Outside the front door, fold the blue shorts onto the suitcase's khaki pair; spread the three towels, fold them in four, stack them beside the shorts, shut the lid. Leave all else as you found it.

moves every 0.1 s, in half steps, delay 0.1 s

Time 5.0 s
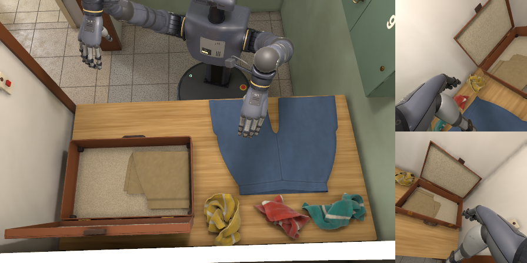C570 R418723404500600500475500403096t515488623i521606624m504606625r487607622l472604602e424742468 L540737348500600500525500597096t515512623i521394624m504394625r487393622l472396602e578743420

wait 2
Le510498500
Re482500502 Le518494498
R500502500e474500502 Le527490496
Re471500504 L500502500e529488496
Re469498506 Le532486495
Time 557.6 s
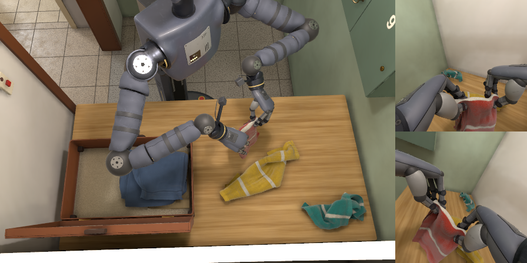C570 R541783345522596520589489456004t516532625i522551626m507551626r488547621l472587610e435748312 L556777360476584452423514562003t512466624i521450626m504446628r487456621l472451609e609754450

hold
R493496493498500499500 L492496494498500499500
R484490484494500498500 L483492486497500498500
R476482474491498496500 L471488478495500497500e489502459
R469476467489496495500 L464484471492500494500e483500447
R467474463487498494500 L461484469492500494500i496528485e479502442
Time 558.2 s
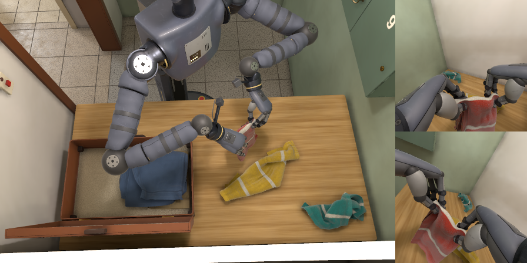C570 R539781342523596516589486456004t516532625i522551626m507551626r488547621l472587610e431745313 L552775357477583450423516562003t512466624i521449626m504446628r487456621l472451609e607754445

R467474463487498494500 L461484469492500494500e476502443
R467476466487496494500 L462484470492500494500
R469476464487498494500 L462484470493500493500
R469476464489498495500 L462484470493500493500
R467474463489498495500 L462484470492500494500
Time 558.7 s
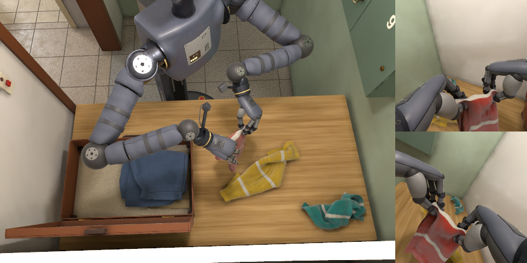C570 R530775331528596505589476461004t516532625i522551626m507552626r488547621l472587610e416738316 L542771348482581444425525561003t512466624i522449626m504446628r487456621l472451609e601755430

R467474463488498492500 L462484470492500494500e469494453
R469476464488498492500 L462486470492500494500e469490453
R467476466487498494500 L462484470493500493500
R470476465487498494500 L462486470493500493500
R476480472489498495500 L470488477493500496500
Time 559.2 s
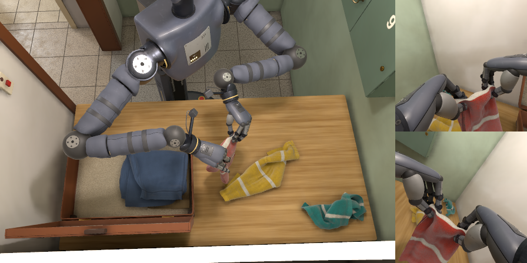C570 R521768321534594496588467466004t516533624i522551626m507552626r488547621l472587610e403731323 L532767340487578438426534559003t513466624i522449626m504446629r487456621l472451609e592753417

R480486479492498497500 L480490484
R491492489 L490494493498500499500
L498498499498500499500
R502500501
hold
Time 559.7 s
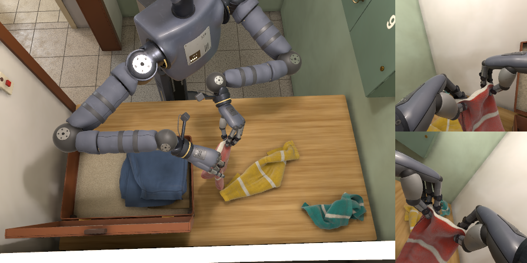C570 R517765316536593491587463469004t516533624i522551626m507552626r488547621l472587610e398728327 L527765335488576436427537558003t513465624i522449626m504446629r487456621l472451609e587753412

hold
hold
hold
hold
hold
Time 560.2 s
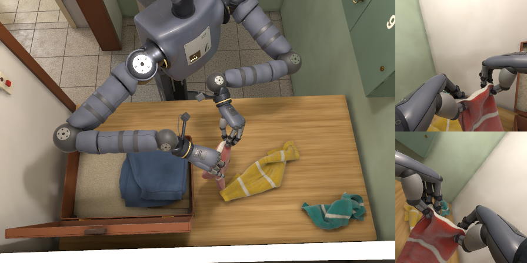C570 R517765316536593491587463469004t516533624i522551626m507552626r488547621l472587610e398728327 L527765335488576436427538558003t513465624i522449626m504446629r487456621l472451609e588753412

Re499508502 Le502500501
hold
Re499512502 Le500500500
hold
Re501514503
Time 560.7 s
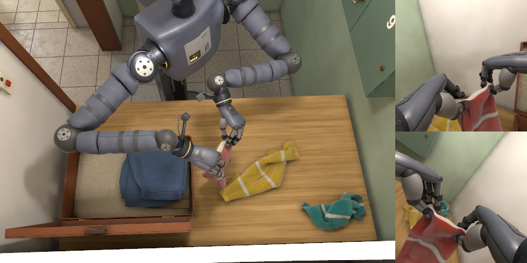C570 R517765316536593491587463469004t516533624i522551626m507552626r488547621l472587610e398729327 L527765335488576436427537558003t513465624i522449626m504446629r487456621l472451609e588753412

Re501520503
hold
Re501524503
Re501532503
Re504544505
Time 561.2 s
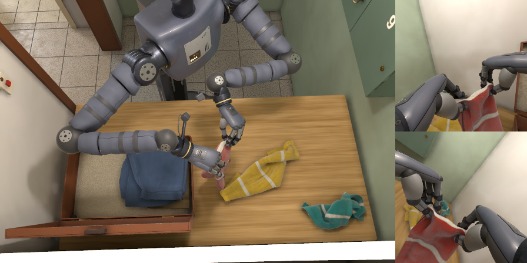C570 R517765316536593491587463469004t516533624i522551626m507552626r488547621l472587610e398734327 L527765336488576436427537558003t513465624i522449626m504446629r487456621l472451609e588753412

Re508554506
Re513568509
Re518578512
Re526584515
Re534588518
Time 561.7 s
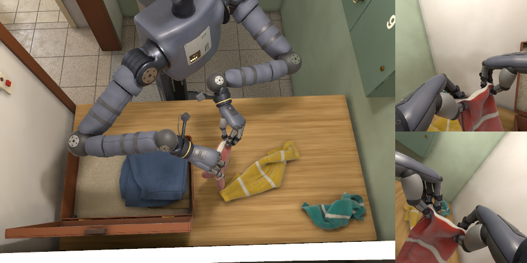C570 R517765316536593491587463469004t516533624i522551626m507552626r488547621l472587610e401750330 L527765335488576436427537558003t513465624i522449626m504446629r487456621l472451609e588753412

Re541590521 L500500500
Re548588522
Re555584525
Re561578527
Re566572530
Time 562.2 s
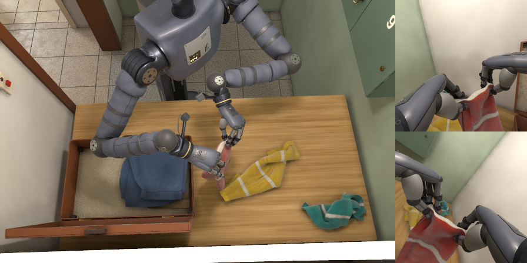C570 R517765316537593491587463469004t516533624i522551626m507552626r488547621l472587610e413774335 L527765335488576436427537558003t513465624i522449626m504446629r487456621l472451609e587753412

Re572568532
Re566554528
hold
hold
hold
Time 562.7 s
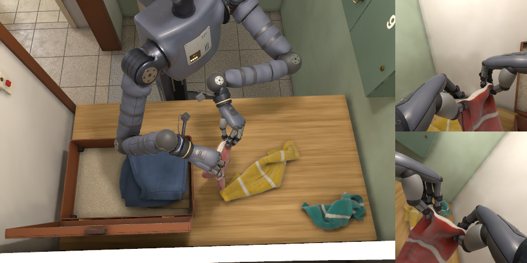C570 R517765316537593491587463469004t516533624i522551626m507552626r488547621l472587610e428789343 L527765335488576436427537558003t513465624i522449626m504446629r487456621l472451609e587753412

hold
R500500500
hold
hold
hold
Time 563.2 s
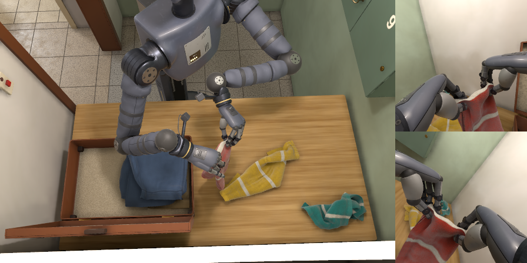C570 R517765316536593491587463469004t516533624i522551626m507552626r488547621l472587610e428788342 L527765335488576436427537558003t513465624i522449626m504446629r487456621l472451609e587753412

hold
hold
hold
B500500498
B500500492
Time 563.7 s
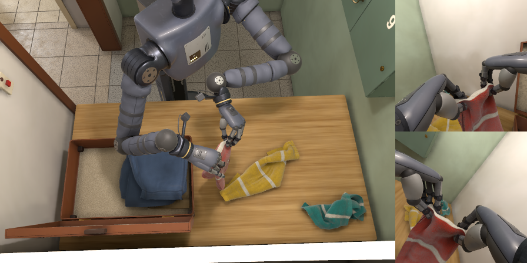C570 R517765316536593491587463469004t516533624i522551626m507552626r488547621l472587610e428788342 L527765335488576436427537558003t513465624i522449626m504446629r487456621l472451609e587753412

B499500482
B499500473
R496498499 B498500465
B498500458
L497500501 B498500451
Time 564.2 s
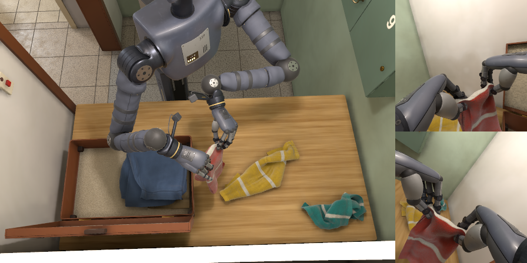C570 R505765314535593488584463461004t516533624i522551626m507552626r488547621l472587610e420788347 L517765332483576437433537564003t513466624i522449626m504446629r487456620l472451609e585753405

B498500444
B497500438
R497500501 B497500433
B497500428
L499498502 B497500424
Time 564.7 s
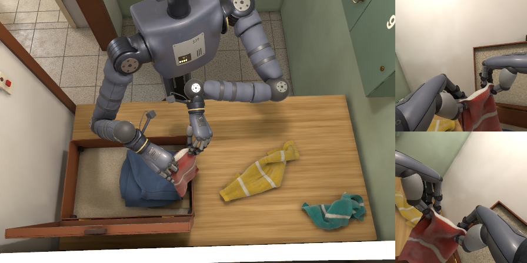C570 R475765312532593480573463443004t515533624i522551626m507553627r488547621l472587610e400788363 L490765327469576443449538577003t513466624i522449626m504446628r488457620l472451609e573753384

L499498502500502500500 B496500421
B496500419
B496500417
R499498502 Lr501501499 B496500416
B496500417
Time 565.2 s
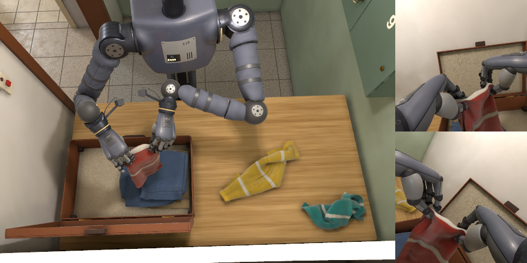C570 R435765321524593471553463424004t514533624i522551626m507553627r488547621l472587610e380788392 L454765331453576455475537589003t514466624i522449626m504447628r488457620l472451609e551753361

B497500419
B497500421
B496500424
B496500428
B497500434
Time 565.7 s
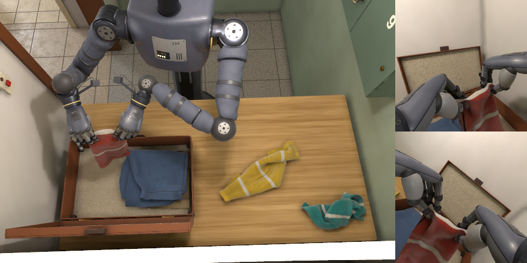C570 R401765341515593466528463412004t513533624i522551626m507553627r487547621l472587610e368788425 L422765345442576471502537593003t515466624i522449626m504447628r489457619l472451609e523753345

B498500439
R501500498 B498500446
B497500452
Rm498483491 L503500499 B498500460
R502498501 B498500468
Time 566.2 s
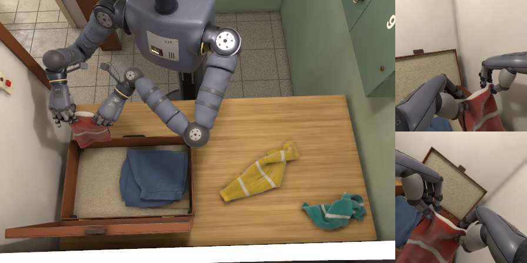C570 R381765361507593463509463408004t512534624i522551626m507554627r487547621l472587610e367788452 L402765361437576484522537590003t515466625i522449626m504447628r489457619l472451609e499753339

Rt509544475 B499500476
R502500497 L502500497 B499500484
L505500496500498500500
hold
hold
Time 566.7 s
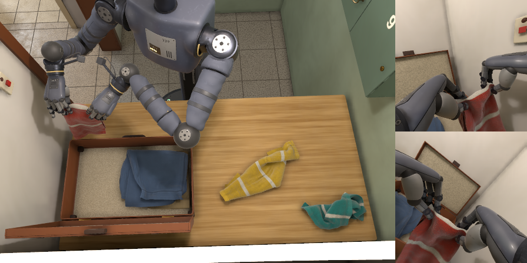C570 R376765368505593463503463407004t512534624i522550626m505554627r487547621l472587610e368788461 L397765366436576487527538589003t516466625i522449626m504448628r489457619l472451609e491753338

hold
hold
hold
R500500500
hold
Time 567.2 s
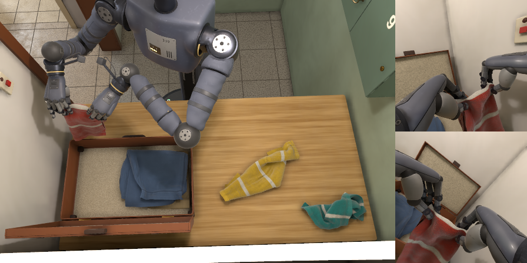C570 R376765368505593463503463407004t512534624i522550626m505554627r487547621l472587610e368788461 L398765366436576487527538589003t516466625i522449626m504448628r489457619l472451609e491753338

hold
hold
hold
hold
hold
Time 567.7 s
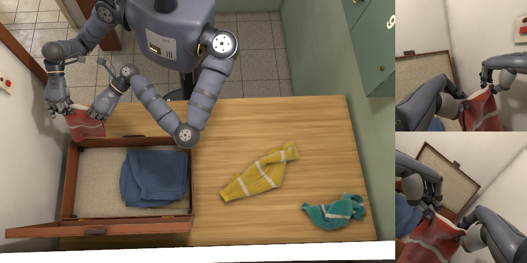C570 R376765368505593463503463407004t512534624i522550626m505554627r487547621l472587610e368789461 L398765366436576487527538589003t516466625i522449626m504448628r489457619l472451609e491753338

hold
hold
hold
hold
hold
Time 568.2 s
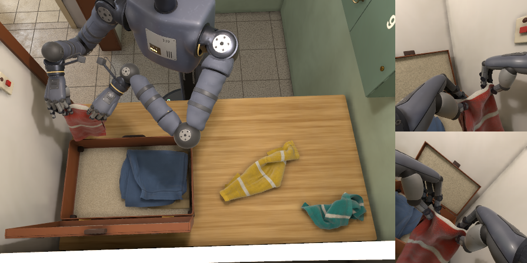C570 R376765368505593463503463407004t512534624i522550626m505554627r487547621l472587610e368789461 L398765366436576487527538589003t516466625i522449626m504448628r489457619l472451609e491753338

hold
R499500504504502501500 L501500503504502498500
R500502510510504500500 L500502507509502497500
R500504514516504498500 L499506512515504496500
R500506517520504499500 L500508514519506493500
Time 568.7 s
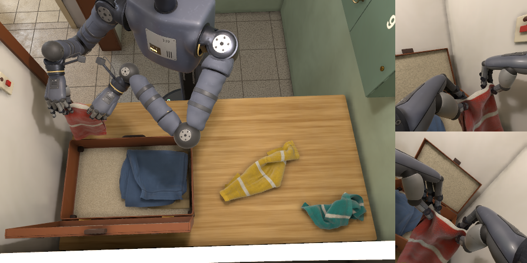C570 R376766369504594467501467406003t512533624i522550626m505554627r487547621l472587610e366788460 L398765367437577491528533590003t515466625i522450626m504448628r489457619l472451609e491754338

R499506519522506500500 L500508514520508492500
R499506519522508500500i496473485 L498508513520508492500
R499506519522506500500 L498506513520508492500
R499508519522506500500 L500508514520508492500e506504499
R499510519523506498500e473470497 L500510514522506493500e506504499
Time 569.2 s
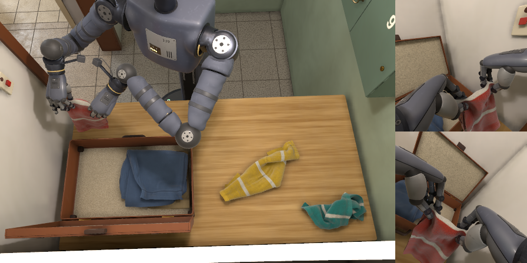C570 R376768375503599486496486401003t512533624i521550626m505554627r487547621l472587610e360782458 L397768372443582510536514592003t515467625i522450626m504448627r489457619l472451609e491757339

R499512516521506497500e466460508 L499514512520506492500
R498520513517504500500e469462520 L500522510516504494500
R499528509512502501500e481470528 L500528507512504496500
R500536507508502498500e494488527 L502536504508502496500
R501540506506500499500 L503542502505500496500
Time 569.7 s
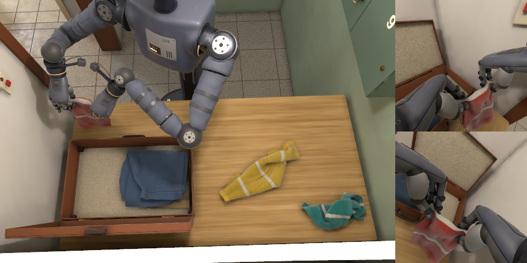C570 R376773379503600501492502400003t512533624i521550626m505553627r487547621l472587610e354774461 L397773375448582524540498592003t515467625i522450626m504448627r489457619l472451609e493759340

R500542500506500499500 L503544499506500499500
R499540494506500499500 L502540497506500499500
R501532488503496499500 L502534489501498498500
R502522479497494501500 L503524481498494499500
R502514468494494501500 L505514472494492501500
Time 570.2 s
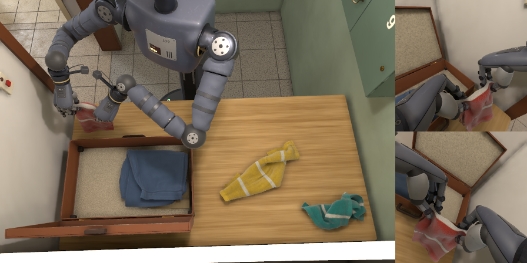C570 R376783378504600505493505400003t512533624i521550626m505553627r487547621l472587610e355776465 L397783374449582526539495592003t515467625i522450626m504448627r489457619l472451609e496765342

R502506461493492500500 L506508466493492503500
R503502456493490500500 L507504461493492503500e518494491
R502502453490492500500t509545475 L507502461492492502500e517492490
R502502453490492500500 L506502463492492502500e514494493
R501502455490492500500 L506502463492492502500e514498493
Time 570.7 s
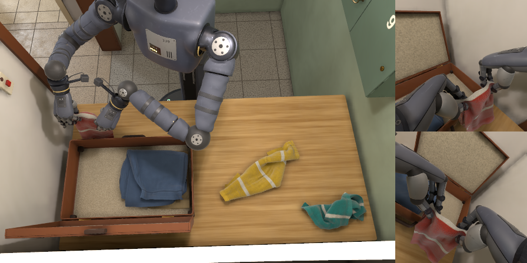C570 R377785367504600499500499400003t512533624i521550626m505553627r487547621l472587610e357778459 L398785364446582517532501595003t515467625i522450626m504448627r489457619l472451609e500765340

R501500455491492499500 L504504462493492503500e514498493
R501504455493490500500 L505506460493492503500e515498496
R501504455493492500500 L505506460493492503500e515498496
R501508455494492501500 L504508462494492501500
R501508455496492499500 L504508462497492501500
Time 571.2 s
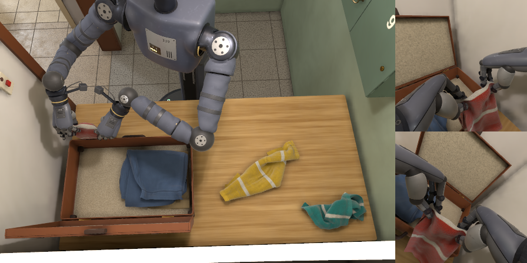C570 R377786355504600493507493401003t512533624i521550626m505553627r487547621l472587610e359780451 L399786354443582508525508596003t515466625i522450626m504448628r489457620l472451609e503764339

R500508454496494499500 L502508461497494501500
R501510455496494499500 L502512461497494501500
R501512455497492501500 L502514461497492501500
R500514457497494501500 L502516461
R501518460 L502518461e515496496
